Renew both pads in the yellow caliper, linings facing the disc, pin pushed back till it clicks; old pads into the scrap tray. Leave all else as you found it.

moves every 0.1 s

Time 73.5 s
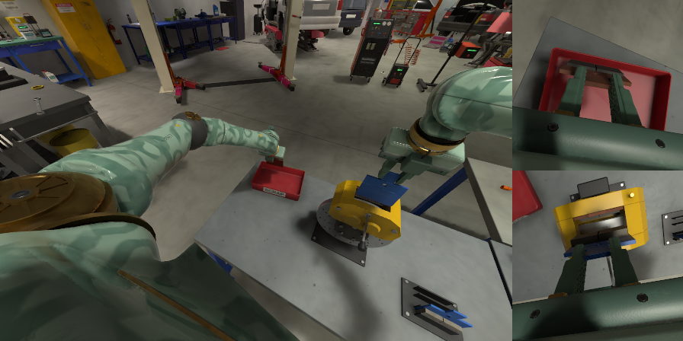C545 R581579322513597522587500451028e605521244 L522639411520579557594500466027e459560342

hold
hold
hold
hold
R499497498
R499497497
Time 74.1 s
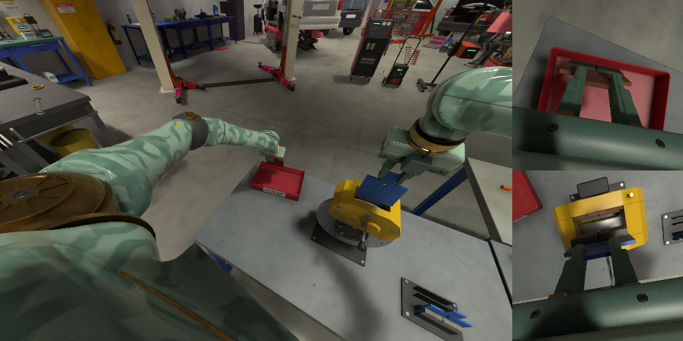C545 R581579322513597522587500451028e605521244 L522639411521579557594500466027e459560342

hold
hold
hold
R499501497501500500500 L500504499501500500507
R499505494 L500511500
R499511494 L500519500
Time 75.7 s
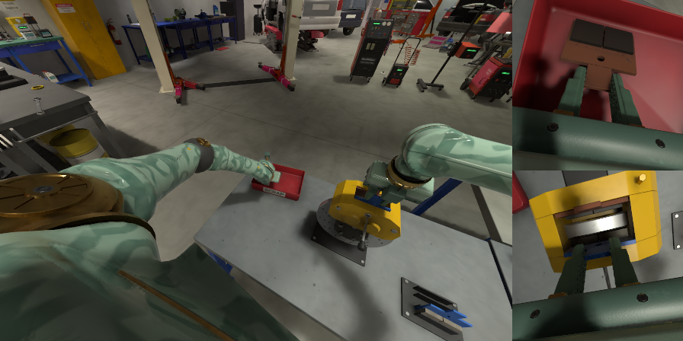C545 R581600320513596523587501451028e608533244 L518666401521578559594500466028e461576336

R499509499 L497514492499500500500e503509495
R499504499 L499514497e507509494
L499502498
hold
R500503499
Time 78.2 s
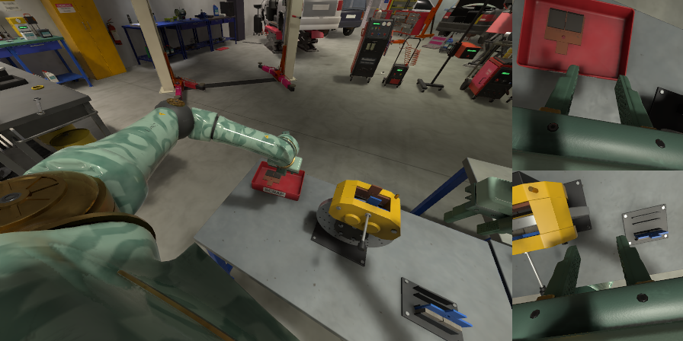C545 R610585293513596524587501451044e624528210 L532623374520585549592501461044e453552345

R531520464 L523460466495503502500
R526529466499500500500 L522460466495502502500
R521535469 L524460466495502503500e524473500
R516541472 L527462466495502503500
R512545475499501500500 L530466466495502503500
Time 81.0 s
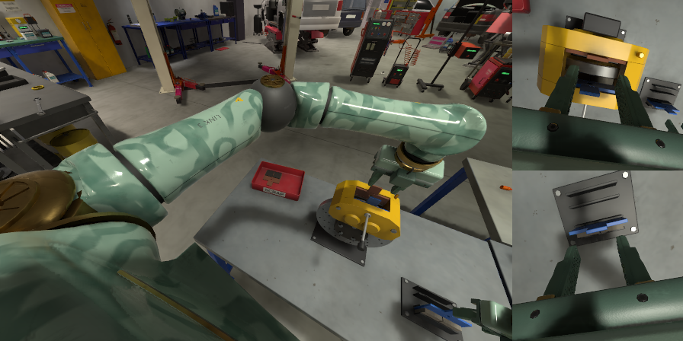C545 R630640261512597522587500450044e626552185 L586592326514596523587499450044e507535324

R503506505501499499500 L500500501
R505512508 L501504504
R505516510502500500500 L504508508499500501500
R504518508502500500500 L505515511
R503517505 L505520511
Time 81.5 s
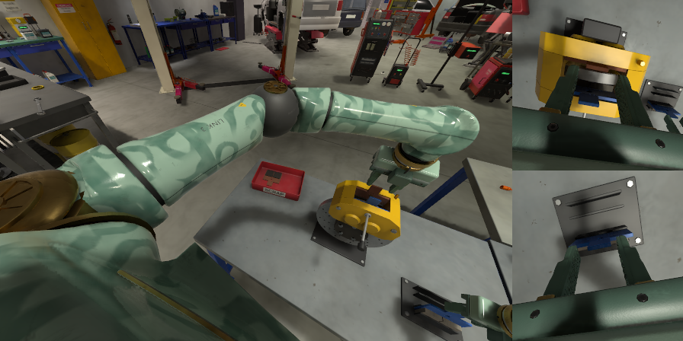C545 R633646265513596524587501451044e626556190 L587596329513597522587500450044e508538323

R501514502 L503518507
R500509500 L501514502
R499505499 L500508500
R500501499
hold
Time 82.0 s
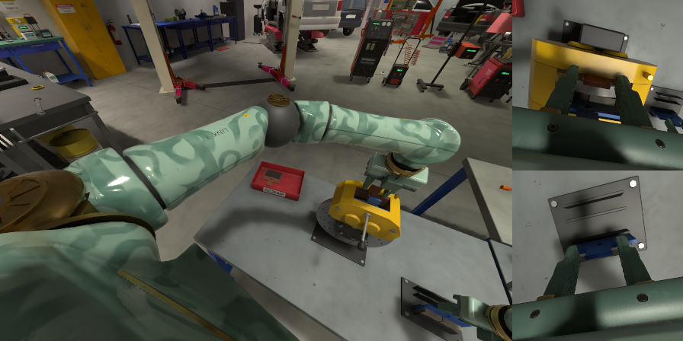C545 R633651266513596525587501451044e625559191 L588602331513597522587500450044e509542322

R500499500500500500460 L499499499500500500460
R500499500500500500460 L499499500500499500460
R500499500500500500460 L499499500500500500468
R500499500500500500490
R499499500500500500490
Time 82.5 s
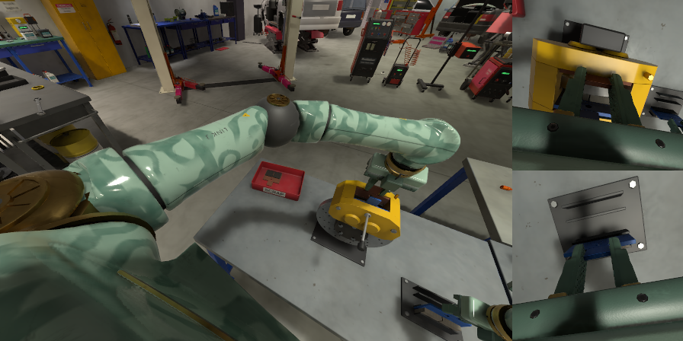C545 R633651266513596525587501451028e625559191 L588602331513597522587500450027e509542322

R499499500500500500490
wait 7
L499498499
hold
hold
R500493499 L499492499
R500485499 L500485499
R500473500 L500471499
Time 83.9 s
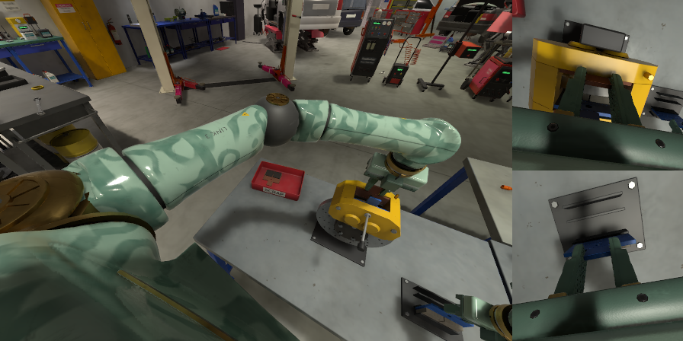C545 R633649265513596524587501451028e625557190 L587602331513597522587500450027e508542322

R498463500 L499456499500499499500
R498456499e503479490 L499446499
R498454500 L498445500
R499452502 L494447502502500499500
R499448504 L485439504502499499500
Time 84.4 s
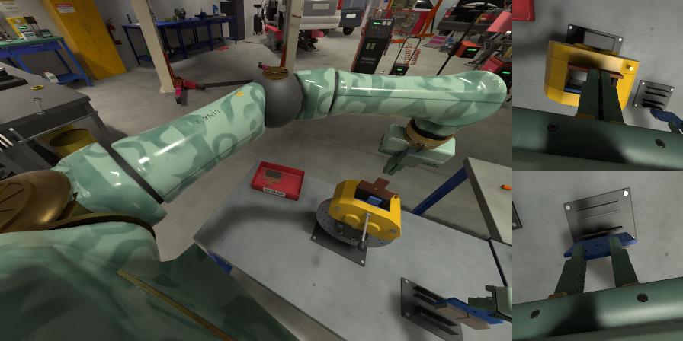C545 R633628266513596524587501451028e626548185 L587580332513597522587499450000e507530322

R499450505 L474480514503499499500
R500467505 L479502515502499499500
R500487503
hold
hold
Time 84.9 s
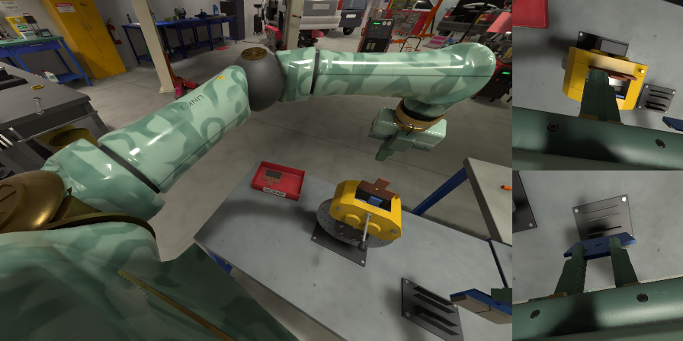C545 R633614267513596524587501451028e627543183 L581575336515596525587499452000e501527328

hold
hold
L502503499500500500540
L506507496499500500540
L509512493499501500540
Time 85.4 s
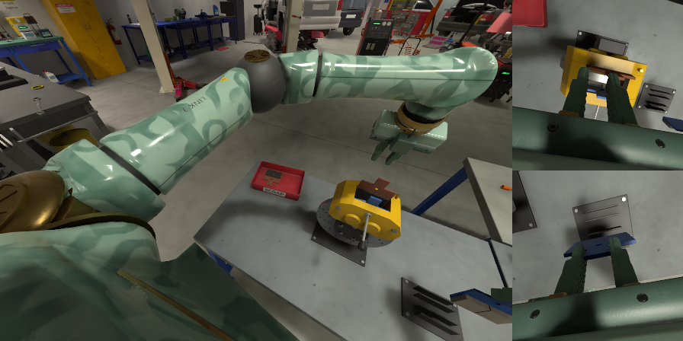C545 R633614267513596524587501451028e627543184 L581576335514596525587500451021e502528327

L511515492499501500500
L512518492
L511518492499500500500
L507518494
L504517497499501500500
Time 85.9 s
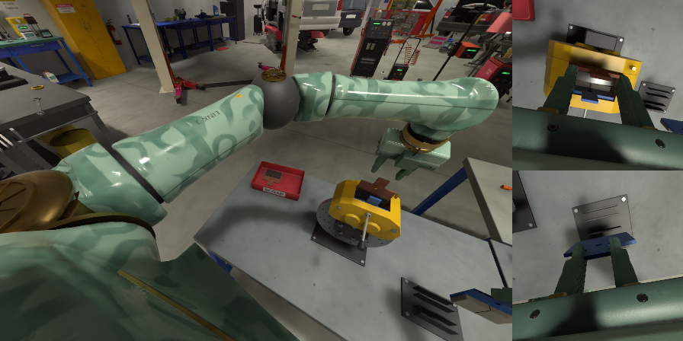C545 R633614267513596524587501451028e627543184 L587586332514596523587499451046e508534323

L501518498
L500517499
L499514499
L499511500
L499506500
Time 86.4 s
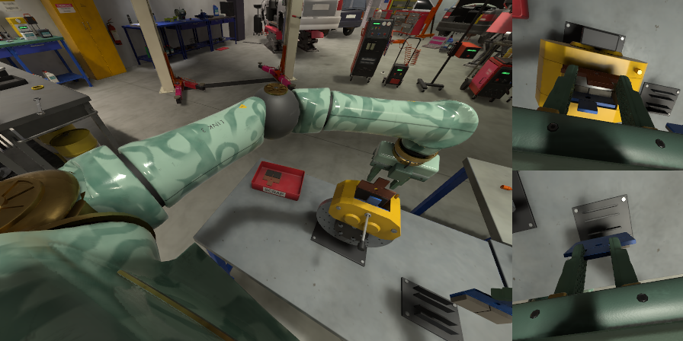C545 R633614267513596524587501451028e627543184 L588593331514597522587499450046e508538323

hold
hold
L499499499500500500460
L499499499500500500460
L499499500500500500471
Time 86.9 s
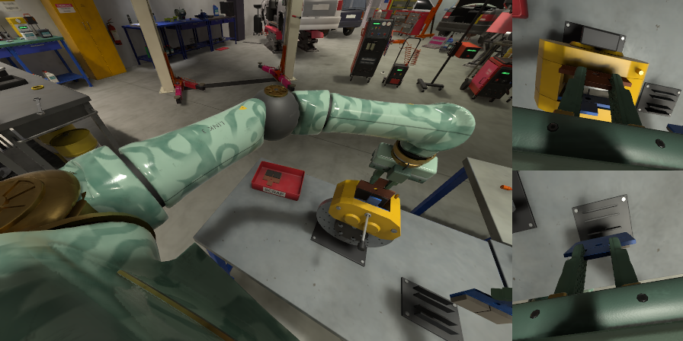C545 R633614267513596524587501451028e627543184 L588595331514597522587499450027e508539323

hold
hold
hold
R499491500 L499493500
R499483501 L499486500
R500469503 L499474500
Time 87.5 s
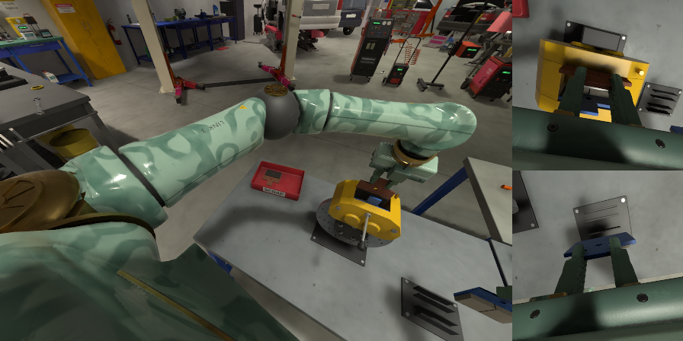C545 R633611267513596524587501451028e626542183 L587594331513597522587500450027e508538322

R499456505 L499460500501500499500
R495447508 L497447500
R491445511500500500500 L491447503503499498500
R485447517 L475447511504498498500
R478451523 L458462523506498498500
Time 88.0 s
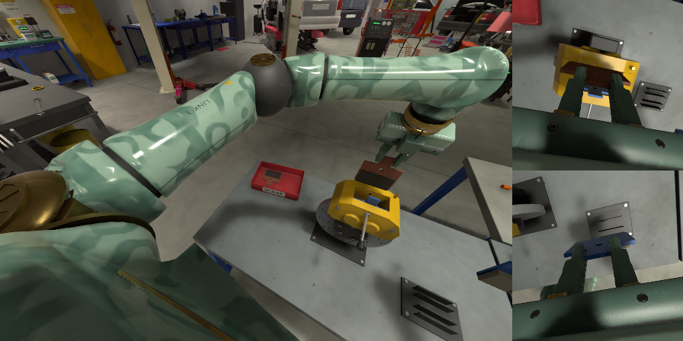C545 R631587273512596523587501451028e626533188 L584576334515596523587499451027e503528325

R470460530 L449487527506498498500
R467471537e495477538 L450503531505497498500
R467481541 L454508533505497498500
R466486542 L457512533506497498500
R465491543 L462519535506497498500
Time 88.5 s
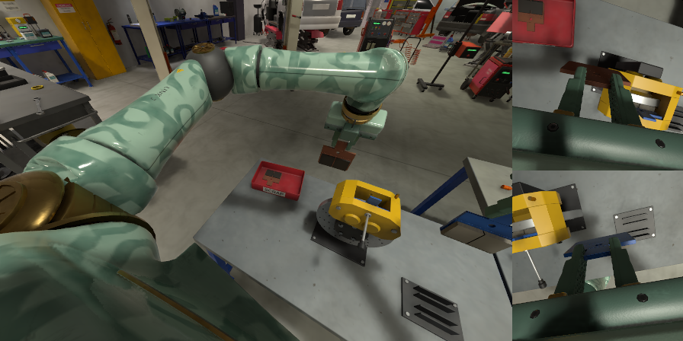C545 R613573294512597523587501451028e623522208 L558576351518592536590500456027e479527340

R465494544 L469526537505497498500
R466497545 L478533538505497498500
R467497545 L485536537505497498500
R467497544 L490538536505497498500
R467498543 L493539535505498498500e495529501
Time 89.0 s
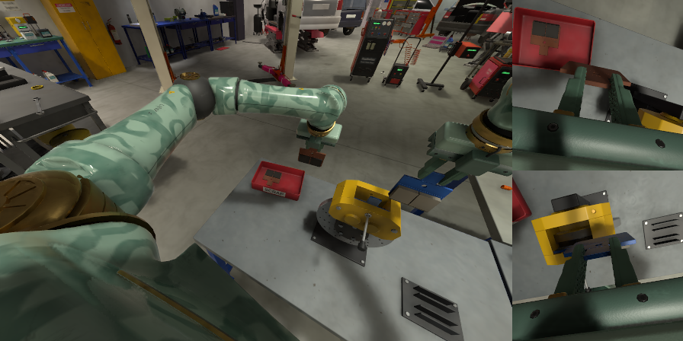C545 R595572318512597523587501451028e612519234 L549595372519587545592500461027e467540344

R469503540 L494540535505498498500e499528500
R474508535 L494540536505498497500e502525499
R485512521 L494540536505498497500e503524497
R494511507 L495539535505498497500e507524496
R500507499 L495539534505498498500e508520495
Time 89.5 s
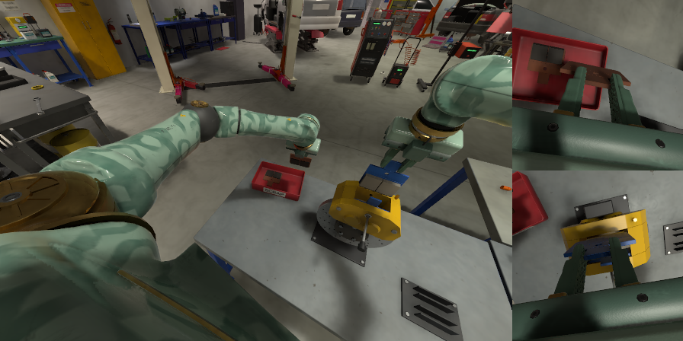C545 R586578330512596523587501451028e602523248 L546618391520582553593500464027e467554343

L496540533504498498500e512520494
R500498499 L496538529504498498500e515521492
L496537522503498498500e516522490
L498527512502499499500e513517491
L500517504e509511494
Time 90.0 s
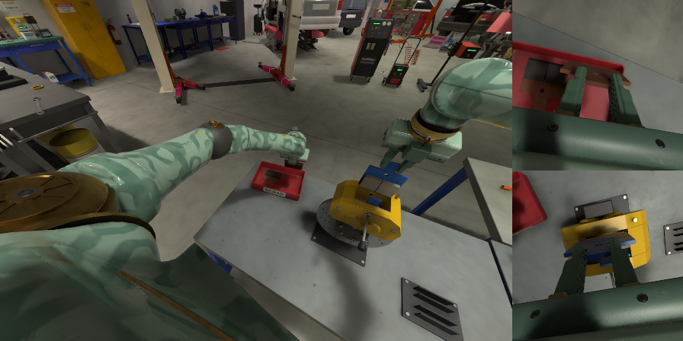C545 R586579330512596523587501451028e602524248 L544635403521579557594500466027e474564338

L501507499501500500500e505505497
Le508506495
L500498499
hold
hold
hold
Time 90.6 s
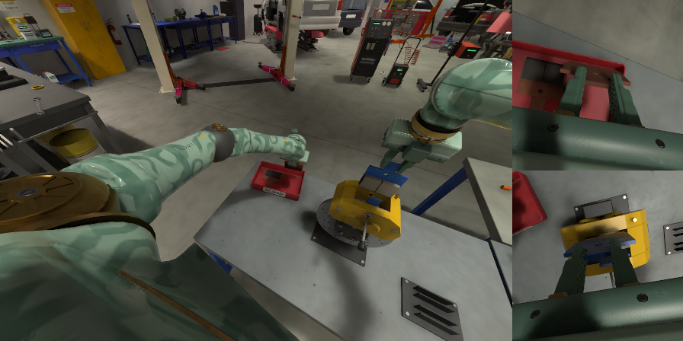C545 R586579330512596523587501451028e602524248 L544638403521579558594500466027e476566338

hold
R499497498
R500497497
hold
hold
hold
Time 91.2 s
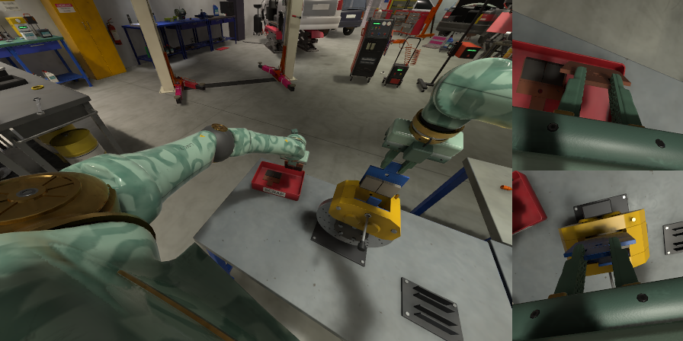C545 R587578330512596523587501451028e602523248 L544638403521579558594500466027e476566338

R499503499501500499500 L500504499501500500507
R499509499 L500511499
R500514499 L500520499
R500515499 L501524500500500499500
R500516499 L501527499
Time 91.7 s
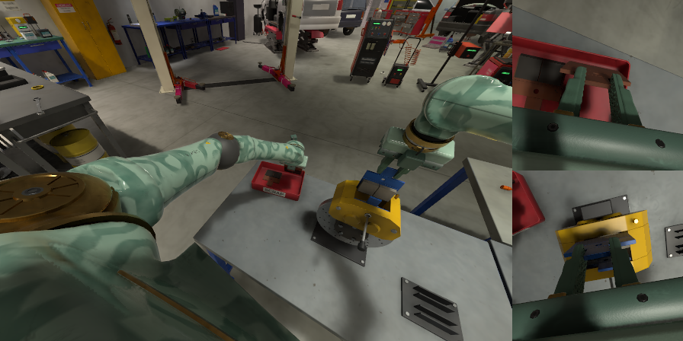C545 R587584330513596524587501451028e603527248 L544646404521579558594500466028e480571334

R499516500 L500525496
R499517499 L496522488501500500500
R499517499 L492518481
R499518499 L490520478e484505504
R499518499 L491522479e489507501
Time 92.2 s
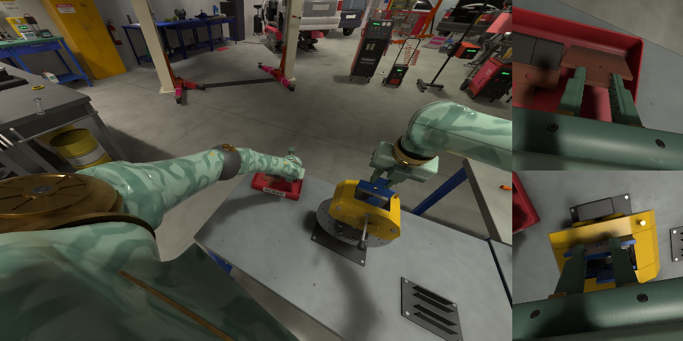C545 R587594331513596525587501451028e603532249 L543657398521578559594500466028e479576332

R499517499500500500500 L493524482e495510497
R500515499 L494525484e499513493
R499512499 L496521488e502512492
R499509499 L497515492e503508493
R499504499 L499508495
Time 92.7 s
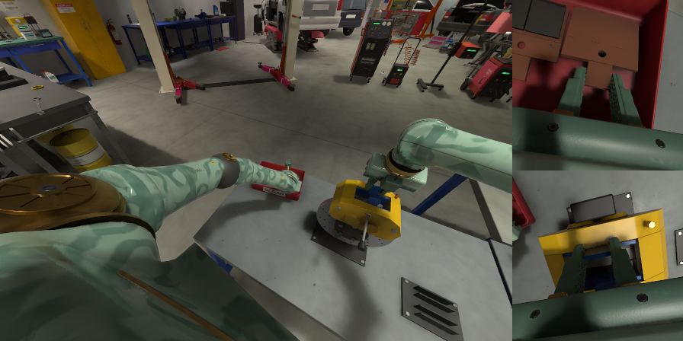C545 R587602330513596525587501451028e603536249 L540668391521578559594500466028e479582329

hold
L500500499
hold
hold
R499501499500500500500
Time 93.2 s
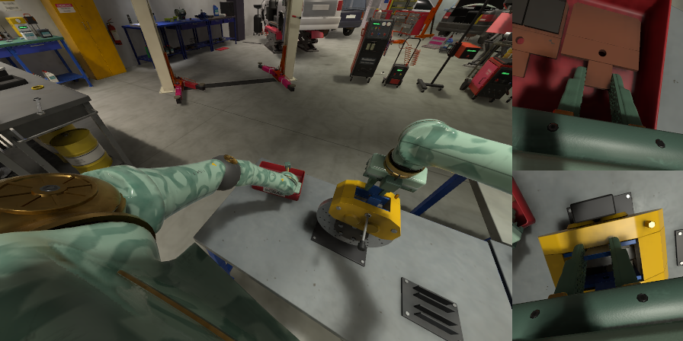C545 R587602330514596525587501451028e604536249 L540669390521578559594500466028e479582328

R499500499500500500516 L501509502499500500516
hold
hold
hold
R499498499 L499498500
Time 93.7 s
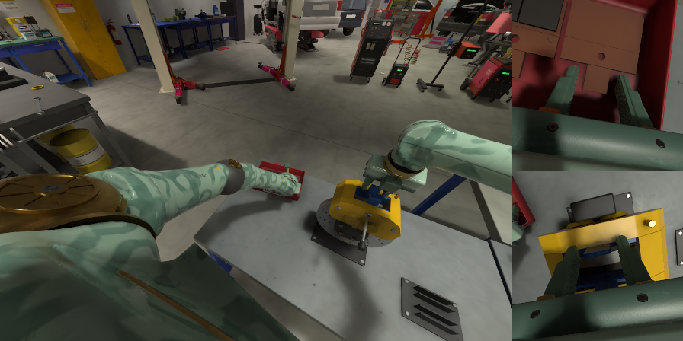C545 R587602330514596525587501451044e604536249 L540672391521579558594500466044e482584326

R500493500 L499494499
R500485500 L499486498
R500473499 L498474496
R502465494 L496463492
R512467482 L495455486e469473524
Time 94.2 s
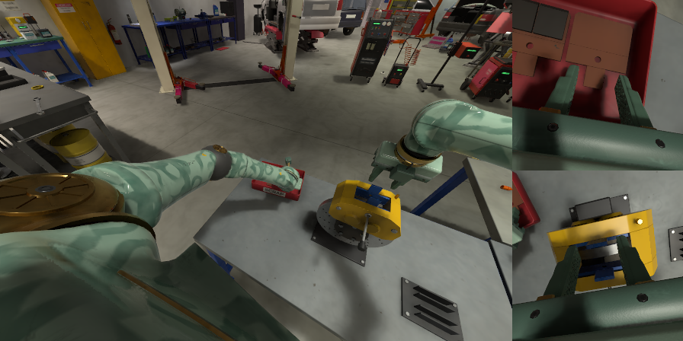C545 R588590329514596525587501451044e604531248 L539659388521579558594500466044e473578333

R522476469 L495453479499501500500
R529487460 L495457470498501501500
R531494456 L494462463498501501500
R532497454 L493467458498502501500
R532498454 L493470456498502502500e486486506
